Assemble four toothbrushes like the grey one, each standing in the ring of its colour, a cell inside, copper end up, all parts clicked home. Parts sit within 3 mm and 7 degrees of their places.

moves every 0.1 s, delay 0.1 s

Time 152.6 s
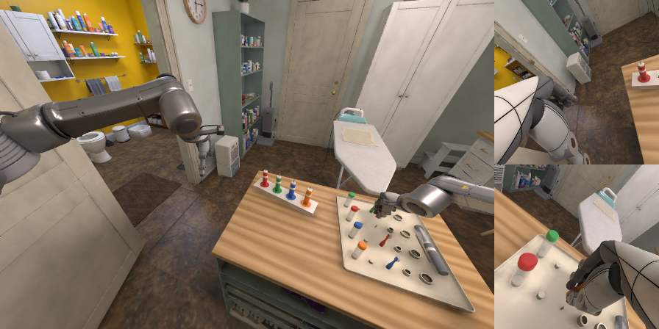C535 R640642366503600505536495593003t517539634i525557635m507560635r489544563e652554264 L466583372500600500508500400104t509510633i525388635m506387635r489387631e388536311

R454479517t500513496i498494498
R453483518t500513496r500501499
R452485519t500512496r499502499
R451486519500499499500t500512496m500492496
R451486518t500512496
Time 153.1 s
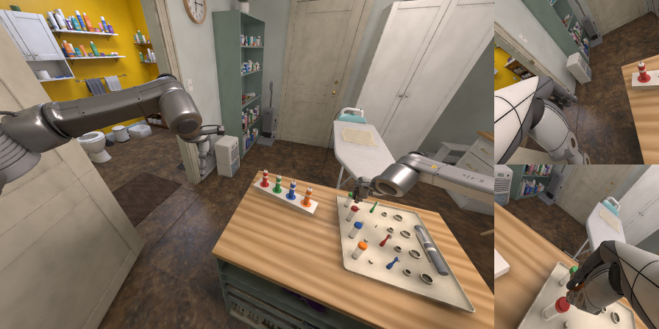C535 R617631375501600505535495593002t517540634i525557635m506560635r489546561e649560275 L466583372500600500508500400104t509510633i525388635m506387635r489387631e388536311

R451486518500499500500t500512496
R451486518t500512496
R452486518500499500500t499512496
R454487517t499512496i499494498
R458489516t499510497i499495498m500494497e474513533
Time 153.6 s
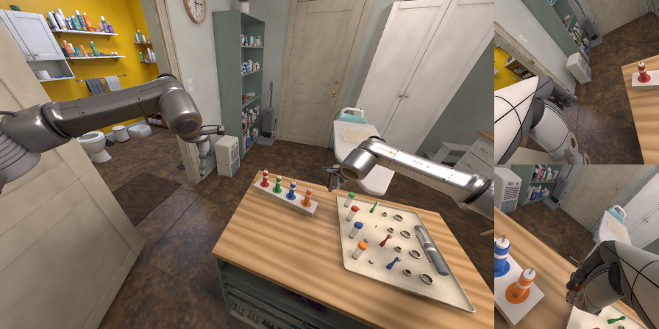C535 R591624386502600504534495594002t517540634i525557635m506560635r488547560e639568293 L466583372500600500508500400104t509510633i525388635m506387635r489387631e388536311

R465494512t499508498i500496499e476514527
R475499508t498508498e482510519
R486502504501499500500t498508498i499497499
R494501501t499509497m500495498
Rt499509497
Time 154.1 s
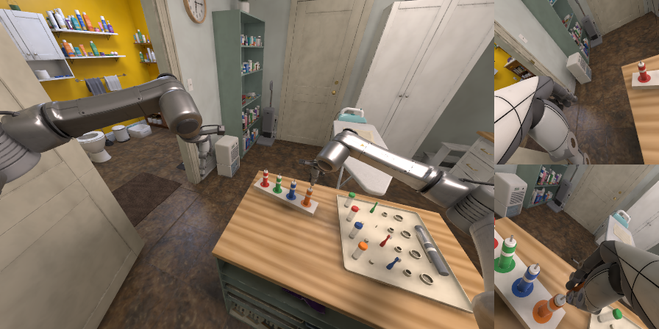C535 R576622392502600504533495594003t517539634i526556635m507560635r488547560e630572304 L466583372500600500508500400104t509510633i525388635m506387635r489387631e388536310

Rt498509497
Rt498509497
Rt498509497
Rt498509497
R500500498t498509497
R500502498t498509497
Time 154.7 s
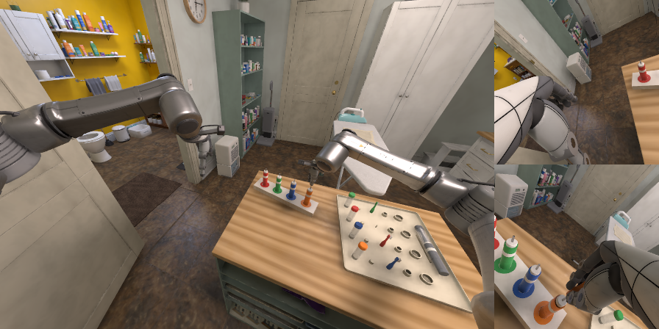C535 R575623392502600505533495594003t517540634i525557635m507560635r488547560e630572305 L466583372500600500508500400104t509510633i525388635m506387635r489387631e388536310

R499504498t498508497
R499505498t498508497m500494497
R499506499t498509497
R499506499t498509497
Rt498509497
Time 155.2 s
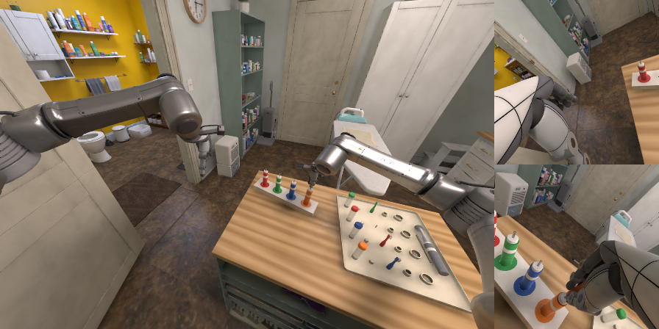C535 R575626392502600505533495594003t517539634i525557635m507560635r488547560e630574304 L466583372500600500508500400104t509510633i525388635m506387635r489387631e388536310

Rt498510497
Rt498511497m499494497
Rt498512496i499496498m499493496
R499501499t498515495i499494498m499491496
R499506499t499517493i499493497m500490495
R500511499t498518493
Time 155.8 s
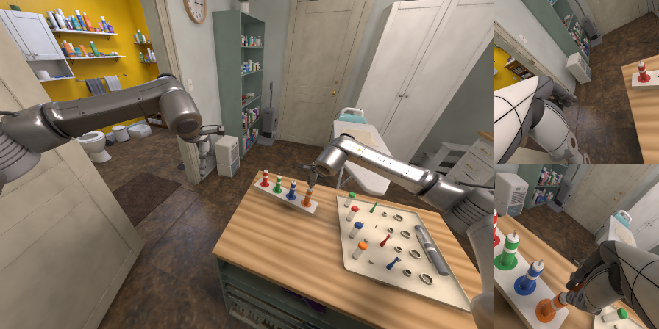C535 R575626392502600505533495594002t517540634i525557635m506560634r488547560e630574305 L466583372500600500508500400104t509510633i525388635m506387635r489387631e388536311

R500513499t498517493
R500511499t498517494i498495498m499489495
R500511499t498517494
R500510499t498517494
R500508498t498517494
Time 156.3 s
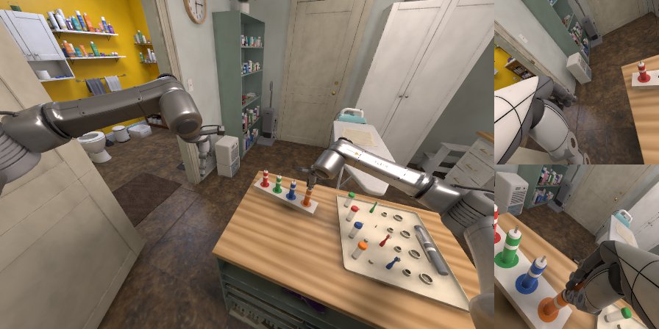C534 R575630393502600506533494594001t517541633i526556635m507560635r488547560e629576305 L466583372500600500508500400104t509510633i525388635m506387635r489387631e388536311

R501507498t498516494
R501503498t498516494
R501498499t498516494
R500494499t498516494
R500491498t498516494
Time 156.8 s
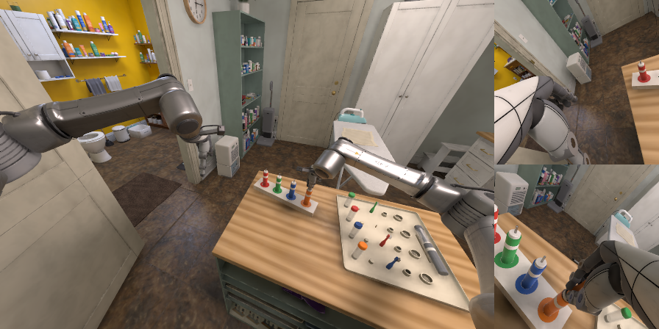C535 R575630393502600505533495594001t517541633i526556635m507560635r488547560e629575305 L466583372500600500508500400104t509510633i525388635m506387635r489387631e388536311

R499491498t497510497i499497499m499491496
Rt497510497
Rt497511497
Rt497512496m500492496
R500500499t497509497i499498499m500494497
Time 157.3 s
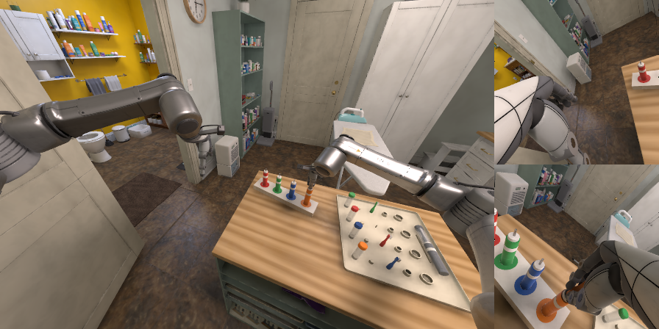C535 R575627392502600505533495594002t517540634i526556635m506560635r488547560e630574305 L466583372500600500508500400104t509510633i525388635m506387635r489387631e388536311

R500502499t499503499i500499500m500498499
R499503499t500499500i500501500m499500500
R499502498m500501500
R499501498t500499500i500501500
Rt500499500i500501500m500501500
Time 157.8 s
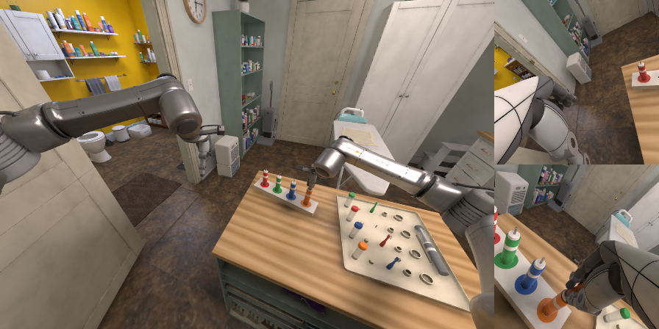C535 R575629392502600505533495594005t517538634i526558635m506561635r488547560e630575304 L466583372500600500508500400104t509510633i525388635m506387635r489387631e388536310

Rt500497500i500503500m500502500
R500497499t499493500i500510500m500507500r500499503
R500494499t499492500i500516500m501511499r501497507
R499484499i499513500r501497507
R499473499t500498500i500505500m500504500r501498507
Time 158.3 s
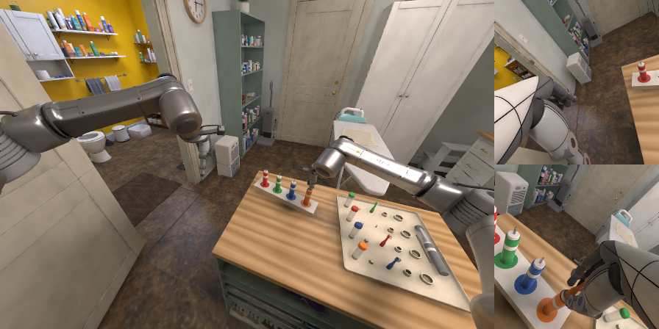C535 R575628392502600505533495594018t516533634i526567635m506568635r489546563e630574304 L466583372500600500508500400104t509510633i525388635m506387635r489387631e388536310

R500460498m500500501
R504454498i500498500r500500503
R522467496499501500500m500499500e509487492
R541489494
R551508494500501500500r500500501
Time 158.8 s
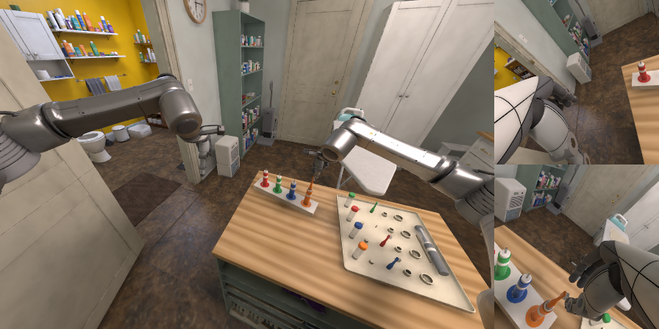C535 R580611392502600505533495594025t515531634i526571635m507572635r490544571e633566303 L466583372500600500508500400104t509510633i525388635m506387635r489387631e389536310

R553516494
R552520493500502500500
R550520493
R549520494500502500500
R551520494
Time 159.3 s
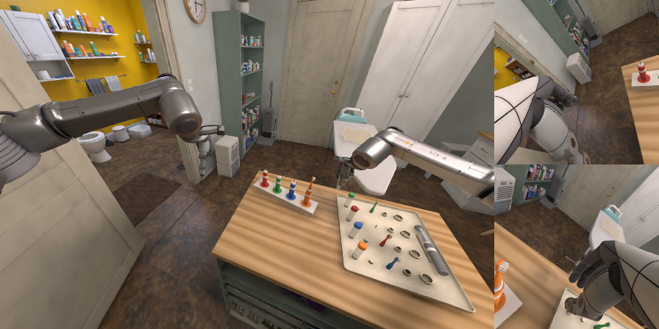C535 R607619389502600504535496593025t515531634i526571635m507571635r490544571e643564288 L466583372500600500508500400104t509510633i525388635m506387635r489387631e388536311

R551520493
R551520493501502500500
R551520493
R549520494501502499500
R546519494
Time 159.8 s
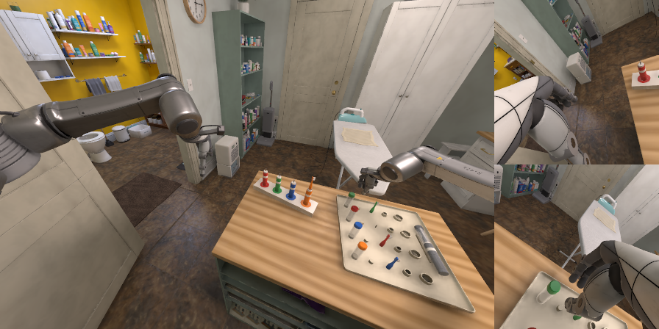C535 R637632386502600504538496592025t515531634i526571635m507571635r490544571e648564277 L466583372500600500508500400104t509510633i525388635m506387635r489387631e388536311

R541518494500501500500
R530518495500502500500
R519516497
R508510497
R501502498
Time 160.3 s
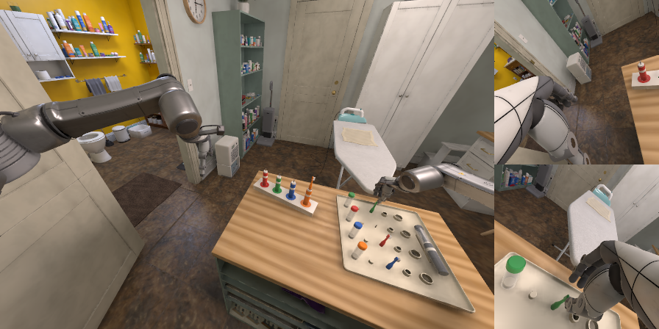C535 R654641384502600504540496591025t515531634i526571635m507571635r490544571e648567275 L466583372500600500508500400104t509510633i525388635m506387635r489387631e388536311

hold
hold
R499510499
R499523500
R499532499
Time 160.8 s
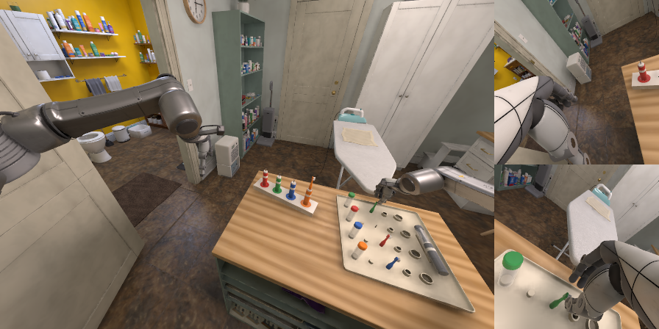C535 R654643384502600504540496591025t515531634i526571635m507571635r490544571e649569275 L466583372500600500508500400104t509510633i525388635m506387635r489387631e388536311

R499533499
R498528499
R499520498
R499510498
hold
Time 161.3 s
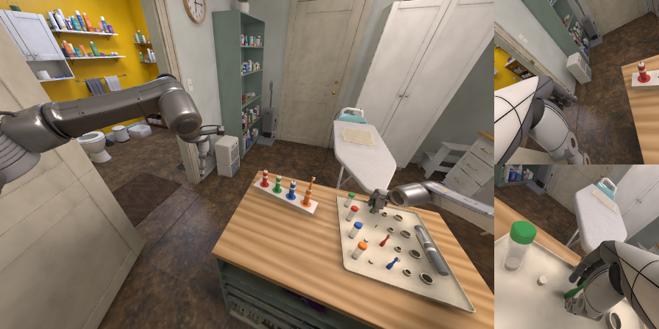C535 R654659384502600504540496591025t515531634i526571635m507571635r490544571e646578277 L466583372500600500508500400104t509510633i525388635m506387635r489387631e388536310

hold
hold
R498499499t500503500i500497500m500497500
Rt501504500i500496500m500495500
Rt501504500i500496500
Rt501504500i500496500m500495500
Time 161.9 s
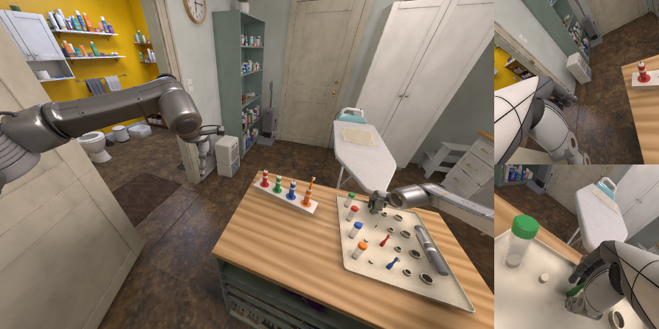C535 R654660384502600504540496591019t516533634i526568635m507568635r490544571e646578278 L466583372500600500508500400104t509510633i525388635m506387635r489387631e388536311

Rt501504500i500496500m500495500
R499498499i500496500m500495500
Rt501503500i500495500m500495500
R499497499t501503500i500495500m500495500
R499489499t500499500i500495500m501500500
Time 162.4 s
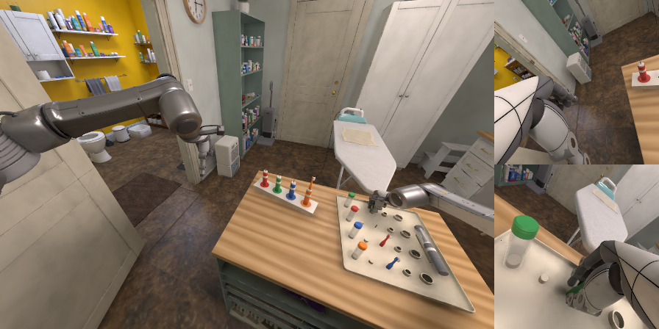C535 R654660384502600504540495591009t516537634i526563635m507562635r490544571e646578278 L466583372500600500508500400104t509510633i525388635m506387635r489387631e388536311

R498479499i500495500m500501499
R495467500i500495500m500501499
R489459501t501507499i499499499m500496499r500500499
R479458504t501511497i499497498m500493498r500500497e501486504
R468461508t502516495i498496497m499491497
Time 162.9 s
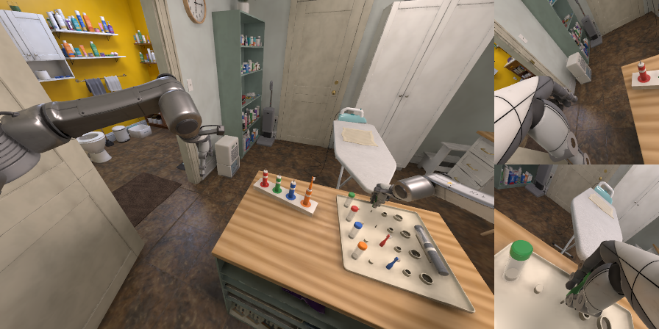C535 R651646385502600504540495591005t516537634i526557635m507561635r490544571e648569276 L466583372500600500508500400104t509510633i525388635m506387635r489387631e388536311

R459467511t501514495i499494497r500500497
R454473512500499500500t501513496r500500497 L499499499
R451478513t501512496r500500497
R450481513t500512496m500492496r500500497
R449483513t500512496i498496499r500500497
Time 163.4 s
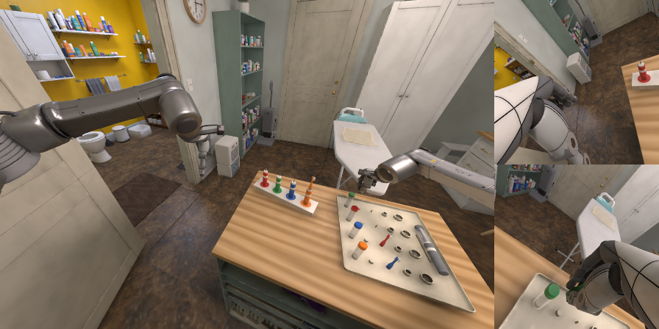C535 R631632391502600505540495592002t517540634i526556634m506560635r490544566e646567282 L466583372500600500508500400104t509510633i525388635m506387635r489387631e388536311

R449483513t500512496r500501497
R449483513t500512496r500501497
R449483513500499500500t500512496i499495498
R449484512t500512496r500501498
R450483512t500512496
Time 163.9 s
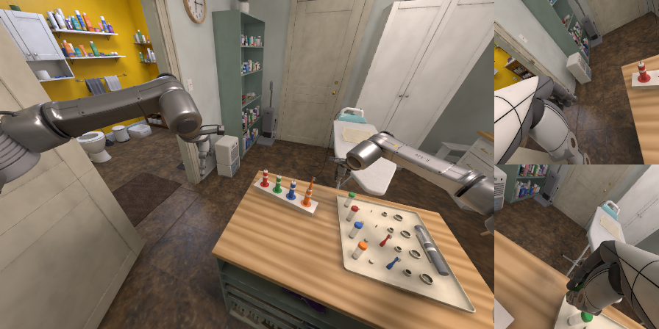C535 R604624399502600505539495592002t517540634i525557635m506560635r490545562e637568296 L466583372500600500508500400104t509510633i525388635m506387635r489387631e388536310

R450483513t500512496i499496498r499501499
R449483513499499500500t500512496r499501499e468505533
R449484513t499512496m500491496
R449484513t499512496i499496499
R449485513t499512496
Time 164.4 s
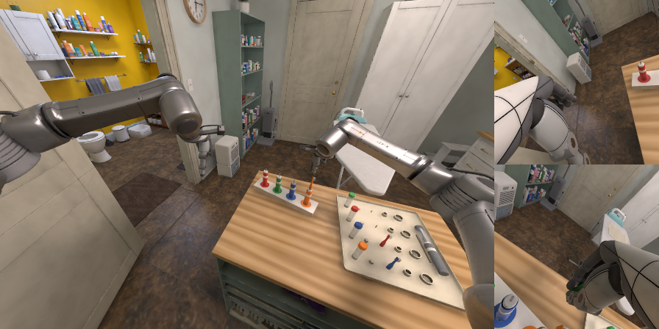C535 R578616406502600504538496592002t517540634i525557634m506560635r489546560e623570312 L466583372500600500508500400104t509510633i525388635m506387635r489387631e388536310

R449487513t499512496
R449493512501499499500t499512496
R450501512t499512496e458506523
R460515510t499512496
R472525507t499512496
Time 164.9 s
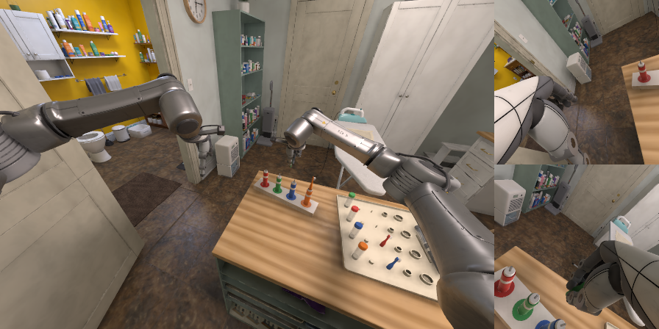C535 R551611414502600504538495593003t517540634i525557635m507560635r489546560e603569326 L466583372500600500508500400104t509510633i525388635m506387635r489387631e388536310

R485525503t499512496
R495520500t499512496
R500511498t499512496i499497498
R500504498t498512496
Rt498512496i499497499m499490495
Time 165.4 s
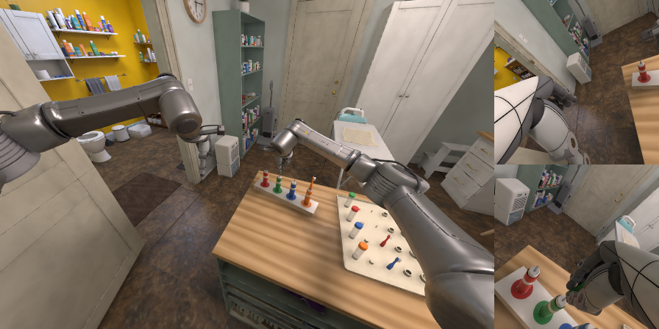C535 R543623416503600504538495593003t517540634i525557635m507560635r489546560e596574328 L466583372500600500508500400104t509510633i525388635m506387635r489387631e388536310

Rt498512496
Rt498512496
R501499498t498512496
R502500497t498512496
R501502497t498512496
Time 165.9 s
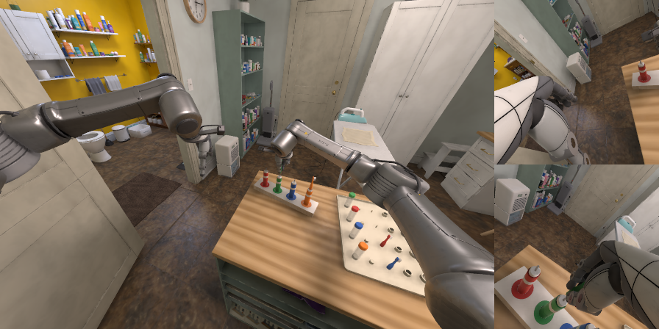C535 R543623416503600504538495593003t517540634i525557635m507560635r489546560e596575328 L466583372500600500508500400104t509510633i525388635m506387635r489387631e388536310

R500504498t498512496
R500506499t498512496
R500507499t498512496
Rt497512496
Rt497512496
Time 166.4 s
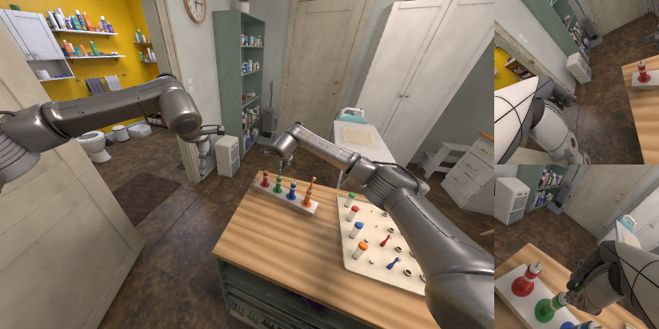C535 R543626416502600504538495593002t517540634i525557635m507560635r489546560e597576328 L466583372500600500508500400104t509510633i525388635m506387635r489387631e388536310

Rt497512496
Rt497512496
R500501499t497514495i499496498m499489494
R499507499t498517494i499495498m499488494
R499512500t498517494
R500513500t502518493i498493497m500491496
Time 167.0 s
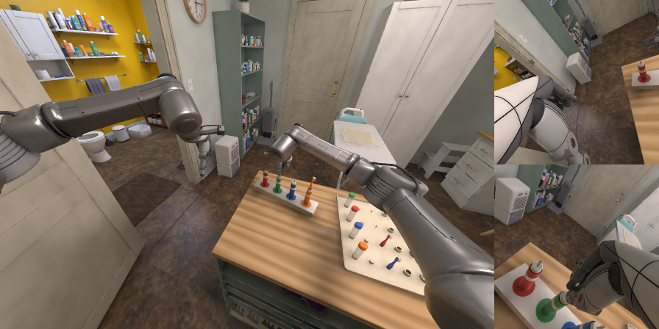C535 R543628416502600505538495593001t517540634i525557635m506559634r489546560e596576328 L466583372500600500508500400104t509510633i525388635m506387635r489387631e388536311

R501511499t502518493
R501511498t502518493
R501511499t501517494
R501508499t501517494
Rt501517494
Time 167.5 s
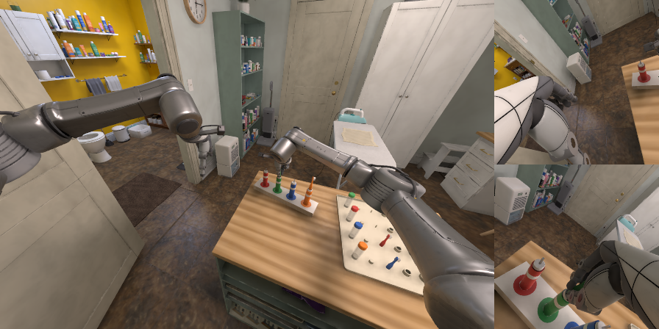C534 R543630417503600505538494593000t517541633i525557634m506559634r489546560e596578329 L466583372500600500508500400104t509510633i525388635m506387635r489387631e389536311

R501503498t501517494
R501498499t501517493
R501494499t501517494
R500491499t501517494
R500491498t501511496i499496498m501493497
Rt501511496
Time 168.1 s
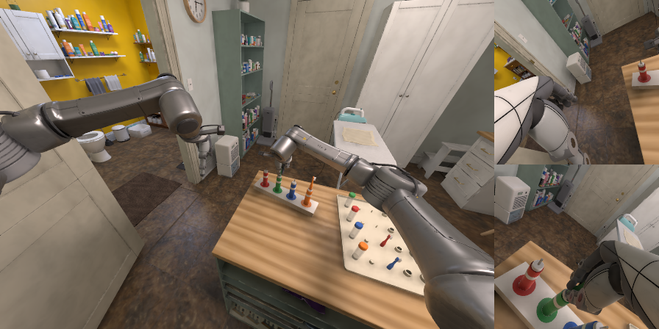C535 R543628416503600504538495593001t517541633i525557634m506560635r489546560e596576328 L466583372500600500508500400104t509510633i525388635m506387635r489387631e388536310

Rt501511496
Rt501512496
R499500499t501509497i499496499m500494498
R499502499t500503499i500499499m500498499e496507500
R500504498t500499500i500501500m500501500
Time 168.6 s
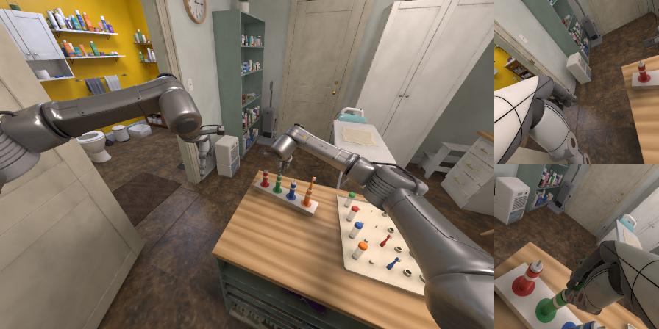C535 R543627416503600504538495593002t517541634i525558635m507560635r489546560e596576328 L466583372500600500508500400104t509510633i525388635m506387635r489387631e388536310

R500503498
R500500499t500499500i500501500
Ri500501500m500500499
Rt500497500i500503500m500503500
R500497498t499492500i500509500m500509499r500499503
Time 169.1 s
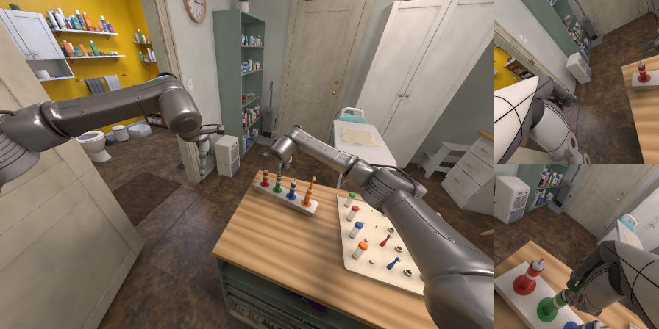C535 R543629416503600504538495593006t517539634i526560635m507562636r489546560e596578328 L466583372500600500508500400104t509510633i525388635m506387635r489387631e388536310

R500494498t498490500i500513500m500511499r500499506
R500484499t499493501i500509501m500507500
R500473499t500498501m500502501r500499506
R500460498r501499505
R502451497t500501500m500499500r501499505
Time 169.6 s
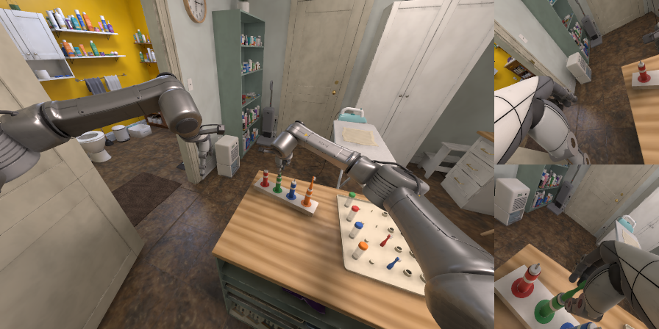C535 R543623416503600505538495592026t515529634i526572635m507572635r489545566e596574328 L466583372500600500508500400104t509510633i525388635m506387635r489387631e388536310

R511451490r500499503
R522458481e521485492
R534475473
R542493468
R544506466
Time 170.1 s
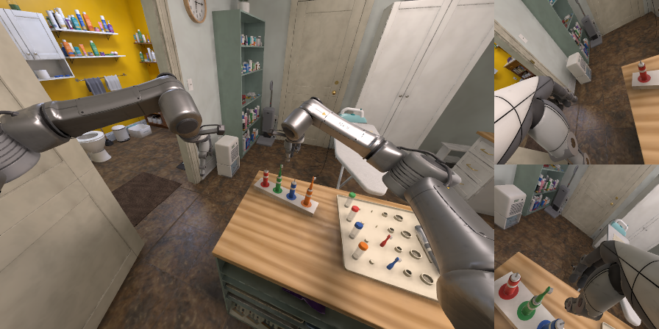C535 R554601408503600505538494593025t515530635i526571636m507571635r489543571e612565322 L466583372500600500508500400104t509510633i525388635m506387635r489387631e389536310

R544513466
R543516465
R542517465499501500500
R542517466
R542517466
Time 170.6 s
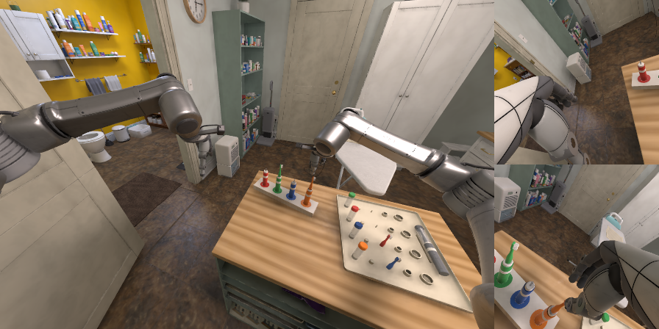C535 R575608391503600505538494592025t515530635i526571636m507571635r489543571e630565306 L466583372500600500508500400104t509510633i525388635m506387635r489387631e388536310

R542516466
R542516466
R542516466e524490457
R542516466499501500500
R541516467
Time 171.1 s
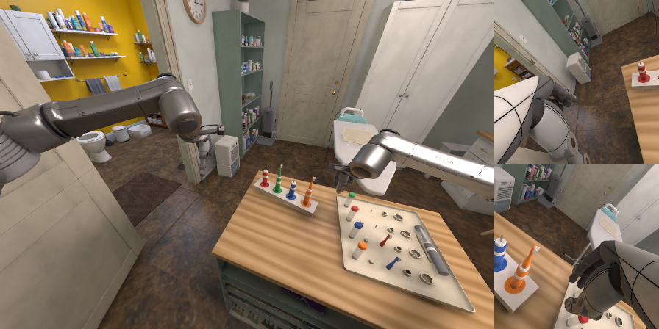C535 R598617374503600505538494592025t515530635i526571636m507571635r489543571e646559283 L466583372500600500508500400104t509510633i525388635m506387635r489387631e388536311

R541516467
R541516466
R542516466
R542516467
R540517468500501500500
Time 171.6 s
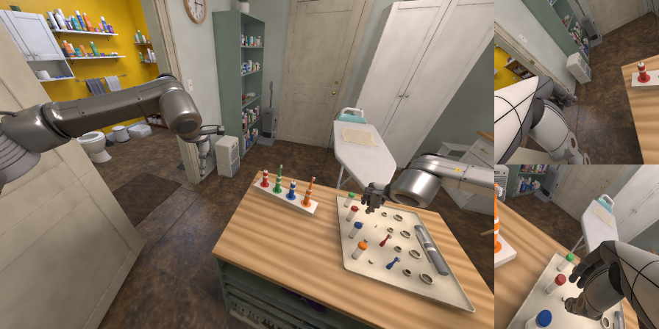C535 R620627356503600504539495592025t515530635i526571636m507571635r489543571e652544261 L466583372500600500508500400104t509510633i525388635m506387635r489387631e388536311

R536520471
R530523475
R520524483
R510522490
R503513495
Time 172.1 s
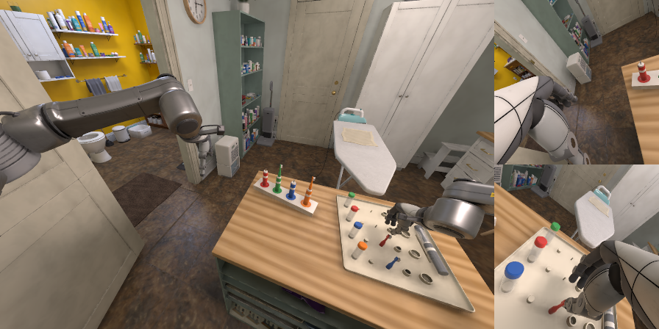C535 R638638343502600504539495592025t515530635i526571636m507571635r489543571e652535254 L466583373500600500508500400104t509510633i525388635m506387635r489387631e388536311

hold
hold
hold
hold
R499511500
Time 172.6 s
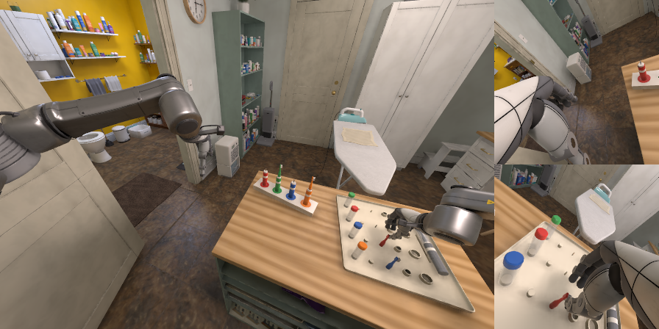C535 R639642342502600504540495592025t515530635i526571636m507571635r489543571e652537254 L466583372500600500508500400104t509510633i525388635m506387635r489387631e388536311

R499523500
R499531499
R499533498
R500529498
R499521498
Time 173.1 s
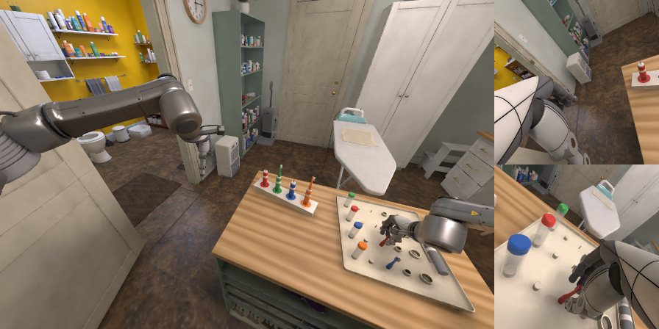C535 R638656342502600504540496592025t515530635i526571636m507571635r489543571e654550256 L466583372500600500508500400104t509510633i525388635m506387635r489387631e388536311

R499510499
R499503499
hold
hold
R498498498t500503500i500498500m500498500
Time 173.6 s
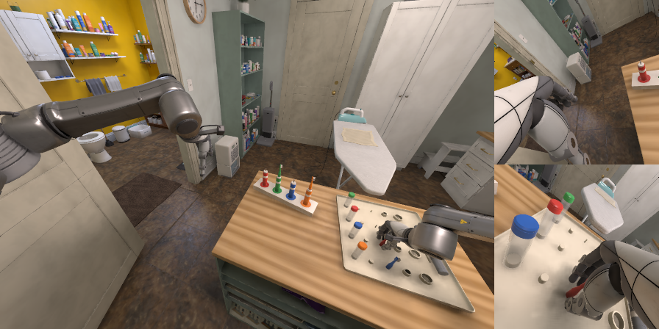C535 R639661342502600504540495592025t515530635i526571636m507571635r489543571e654553257 L466583372500600500508500400104t509510633i525388635m506387635r489387631e388536311

Rt501506500i500495500m500495500
Ri500495500
Rt501505500i500494500m500495500
Rt501505500i500494500m500495500
Rt501505500i500494500m500495500
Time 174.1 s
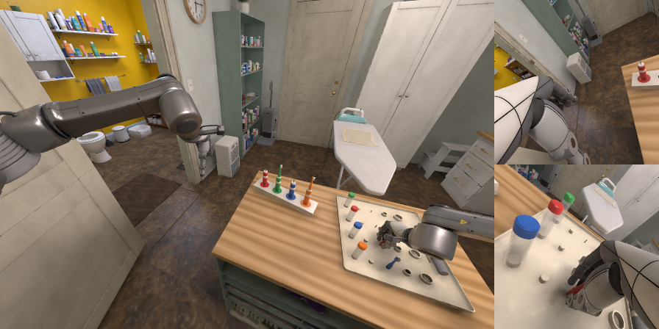C535 R638660342503600504540495592013t516537635i526565636m507566635r489543571e654553257 L466583372500600500508500400104t509510633i525388635m506387635r489387631e388536311

Rt501505500i500494500m500495500
R499497499t500500499i500494500m500495500
R499490499i500494499m500500499
R499479499t501508498i499498499m500497498
R497467500t502515496i499498498m500496497r500500497
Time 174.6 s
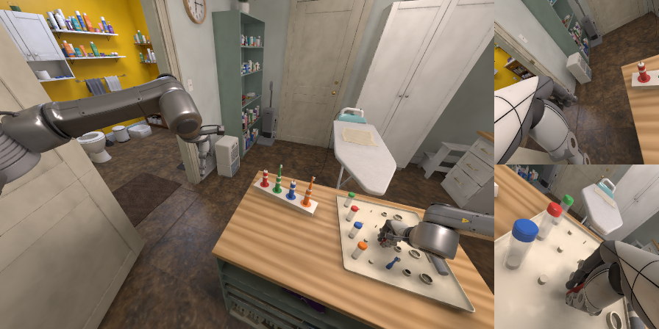C535 R638656342503600504540495592005t516538634i526557635m507562635r489543571e654550256 L466583372500600500508500400104t509510633i525388635m506387635r489387631e388536311

R493457503t502516496m500494498
R486453508t501512496i499496498r500500497
R480453513t501511496m499492497r500500497
R473457519500499501500t501512496i498494498m499491496r500500497
R467463524t501513496m499490496r500500497
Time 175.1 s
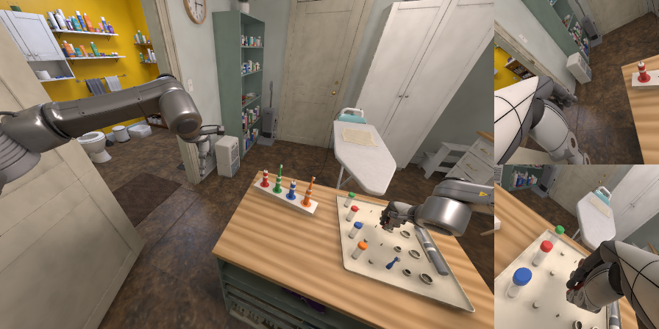C535 R632635347503600505540495592003t517542634i526558635m507563636r489544567e653538255 L466583373500600500508500400104t509510633i525388635m506387635r489387631e388536311

R463469527500499500500t501513496r500501497
R461474528500499500500t501513496r500501497
R459478530500498500500t501513495m500492496r500501497
R457481531t501513495r500501497
R457482531500499500500t501513495e487531544
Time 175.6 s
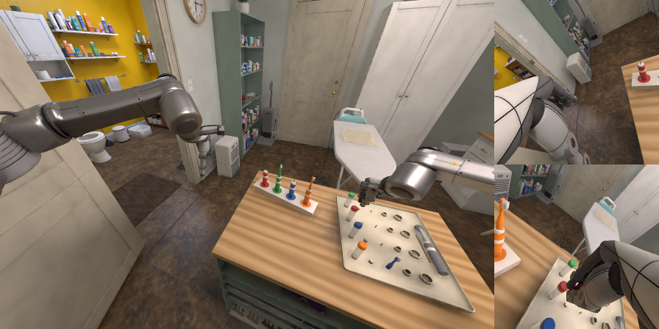C535 R612621363502600504537495593002t517542634i525558635m507562636r489545562e652548265 L466583372500600500508500400104t509510633i525388635m506387635r489387631e388536311

R457483531t500513496m499491496r500501499
R456483531500499500500t500513496r500501499
R457483531t500513496
R458483531501499500500t500513495
R457483530t500513495
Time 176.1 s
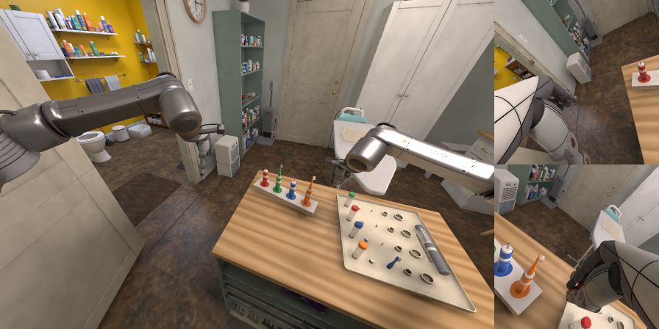C535 R590612380502600503536496593002t517542634i525558635m506562636r489546560e643561289 L466582372500600500508500400104t509510633i525388635m506387635r489387631e388536310

R457484530501499499500t500513495i499495498
R457484531501498499500t500513496
R457483531t500513496
R457483530501499500500t499513496
R457484531501499500500t499513495
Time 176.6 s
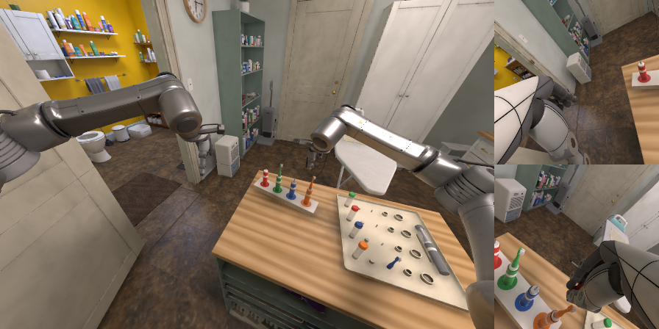C535 R567603397502600504534496594002t517542634i525558635m506562636r489546560e625564311 L466582372500600500508500400104t509510633i525388635m506387635r489387631e388536310

R457486531t499513495
R457489531501499500500t499513495
R456494531t499513495e450502527
R457501532501499500500t499513496
R459510531t499512496
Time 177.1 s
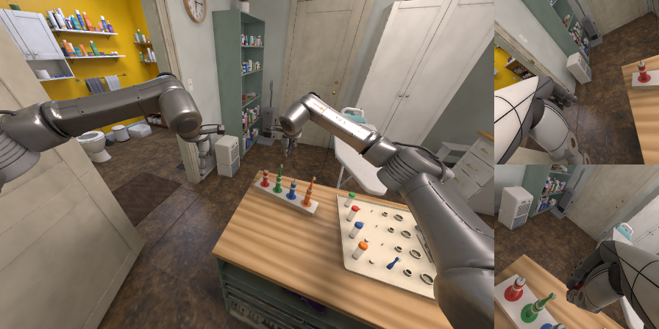C535 R544599415502600503533497594002t517542634i525558635m506562636r489546560e601563328 L466583372500600500508500400104t509510633i525388635m506387635r489387631e388536310

R464523527502499500500t499512496
R470532522t499513495m500491495
R480539515502499501500t498513495i499496498
R489540508t498513496
R497533503t498513496i499496499m500492496
